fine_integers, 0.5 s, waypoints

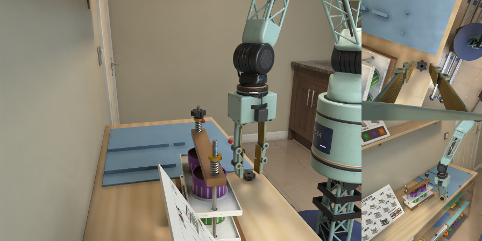R 611 316 42, -1 1 -100, -99 -16 0, 56. Camera 957 1107 486, -16 -93 -32, -98 17 -3
61115,31605,4239,-23941,20340,123,5596

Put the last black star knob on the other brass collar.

61097,31680,2911,-23918,20306,107,5595
